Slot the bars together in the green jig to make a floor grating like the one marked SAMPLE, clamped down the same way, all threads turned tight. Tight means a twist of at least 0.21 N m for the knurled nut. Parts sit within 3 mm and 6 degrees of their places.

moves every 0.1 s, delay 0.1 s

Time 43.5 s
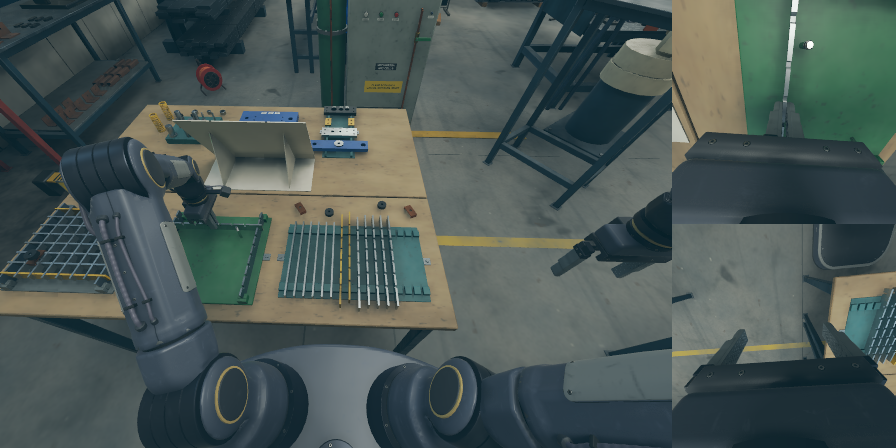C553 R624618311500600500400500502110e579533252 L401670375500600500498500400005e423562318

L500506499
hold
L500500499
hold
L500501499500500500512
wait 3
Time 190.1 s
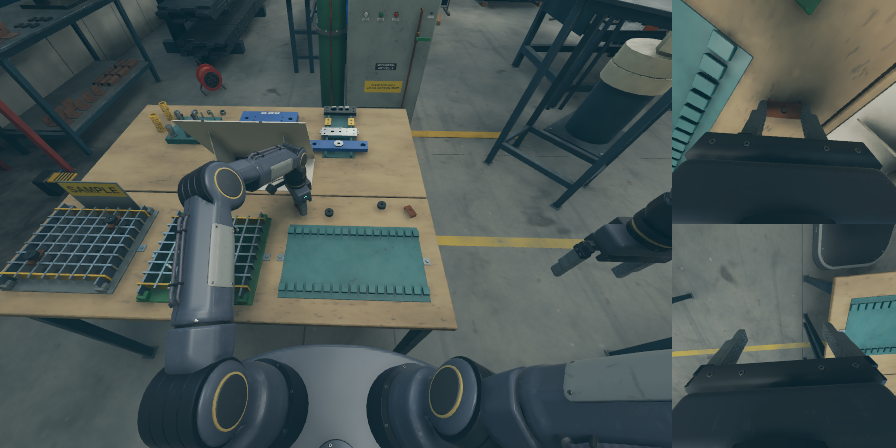C553 R624618311500600500400500502110e579533252 L466680402500600500447500584047e441588336

L499499499501500500490
L499499499501500500490
hold
hold
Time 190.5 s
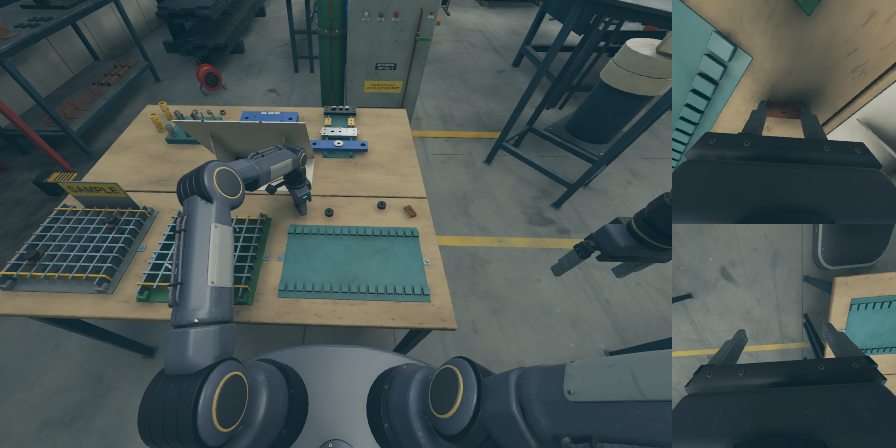C554 R624618311500600500400500502110e579533252 L466680402499600501447499585047e441587336

L500499499
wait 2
L500486499
L499471499e495488496
L498458498500501499500
L494454495499503499500
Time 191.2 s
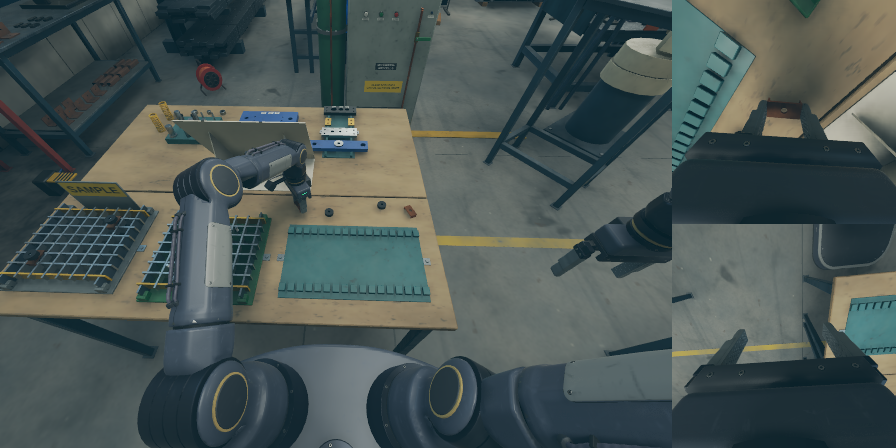C554 R624618311500600500400500502110e579533252 L466672402500600501447499585047e439582334

L482461486499506500500
L468474476500508500500
L459487470500508500500
L455496467500508500500
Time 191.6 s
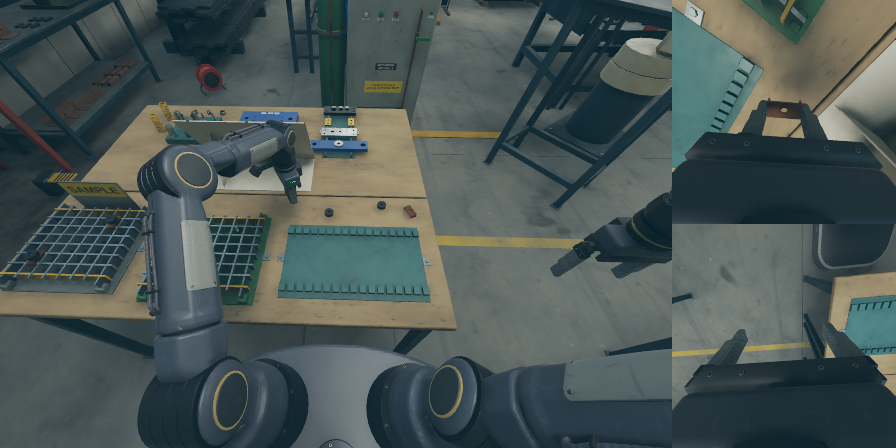C554 R624618311500600500400500502110e579533252 L459658397500600501453499588047e432572328

L454500466499509500500
L456499467499509500500
L456499467500508500500
L456499467500508500500
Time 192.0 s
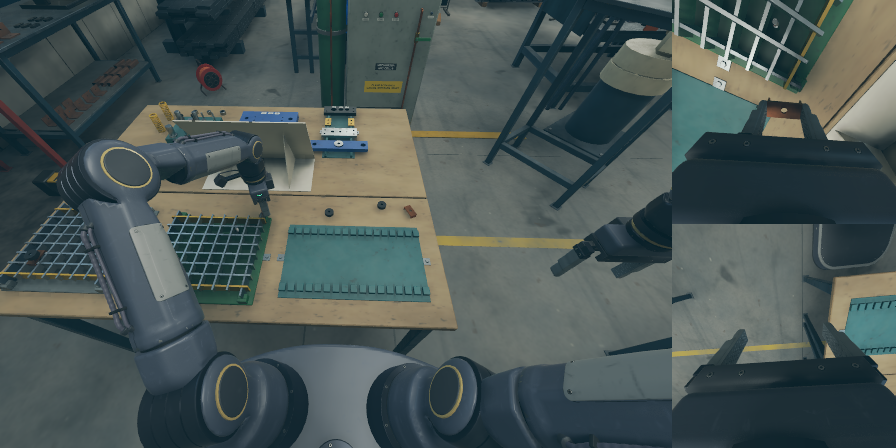C553 R624618311500600500400500502110e579533252 L440657383500600500465500594047e418563316

L454499466500509500500
L455499467500509500500
L456499467500508500500
L455499466499508500500
